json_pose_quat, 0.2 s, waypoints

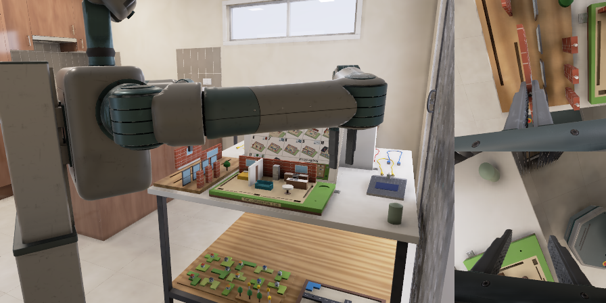R 703 -169 179, 0 0 -100, -100 -7 0, 66. L 450 444 135, 0 0 -100, 56 -83 0, 7. Base. Camera -97 -874 478, 47 85 -25, 87 -49 -2
{"right": {"position": [0.703, -0.169, 0.179], "rotation": [0.003, 0.730, -0.683, 0.001], "gripper": 0.066}, "left": {"position": [0.450, 0.444, 0.135], "rotation": [0.000, 0.956, 0.292, 0.002], "gripper": 0.007}, "base": [0.000, 0.000, 0.000]}

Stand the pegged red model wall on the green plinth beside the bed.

{"right": {"position": [0.704, -0.169, 0.178]}, "left": {"position": [0.486, 0.397, 0.172], "rotation": [-0.001, 0.957, 0.292, 0.001], "gripper": 0.000}}
